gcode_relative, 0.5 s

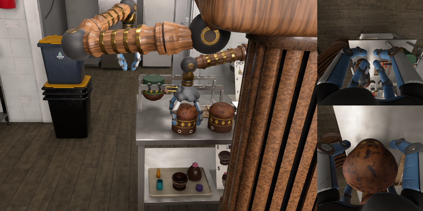R 517 215 76, 0 0 -100, 68 -73 0, 152, tips 0 -86 179, 86 0 179, 0 86 179, -86 0 179. L 591 508 330, 4 0 -100, 71 71 2, 34, tips 0 27 179, 27 0 179, 0 -26 179, -27 0 179. Base. Camera -732 461 697, 91 -8 -41, -7 -100 3

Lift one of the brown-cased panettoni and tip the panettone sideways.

T1 G91 G1 X-0.2 Y-0.7 Z-0.1 A0.0 B0.0 C0.0 S140.6
T1 M100 (thumb) 0.0 6.3 0.2
T1 M100 (index) -5.6 0.0 0.3
T1 M100 (middle) 0.0 -5.6 0.3
T1 M100 (ring) 5.6 0.0 0.3
T2 G91 G1 X0.0 Y0.0 Z0.0 A0.0 B0.0 C0.0 S33.8
